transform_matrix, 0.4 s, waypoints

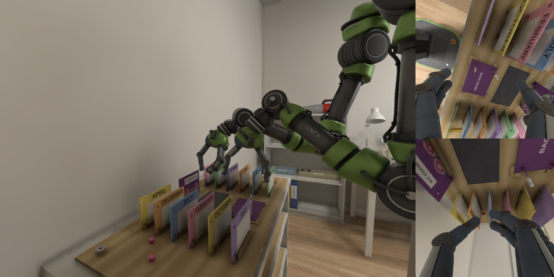R 575 142 172, 14 54 -83, -99 7 -12, 15, tips 0 -17 146, 12 16 146, -12 16 146. L 427 146 170, 10 4 -99, 96 28 10, 117, tips 0 68 146, 12 -66 147, -12 -66 147. Base. Camera 242 731 357, 48 -87 -11, -88 -48 -3
right matrix: 0.004 -0.990 0.141 0.575 -0.842 0.073 0.535 0.142 -0.540 -0.121 -0.833 0.172; gripper: 0.015; thumb: 0.000 -0.017 0.146; index: 0.012 0.016 0.146; middle: -0.012 0.016 0.146
left matrix: -0.279 0.956 0.096 0.427 0.960 0.276 0.042 0.146 0.013 0.103 -0.995 0.170; gripper: 0.117; thumb: 0.000 0.068 0.146; index: 0.012 -0.066 0.147; middle: -0.012 -0.066 0.147
base: 0.000 0.000 0.000

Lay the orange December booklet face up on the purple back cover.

right matrix: -0.006 -1.000 0.006 0.641 -0.746 0.008 0.666 0.210 -0.666 0.000 -0.746 0.141; gripper: 0.016; thumb: 0.000 -0.016 0.145
left matrix: 0.006 1.000 -0.006 0.439 1.000 -0.006 -0.004 0.101 -0.005 -0.006 -1.000 0.115; thumb: 0.000 0.068 0.145
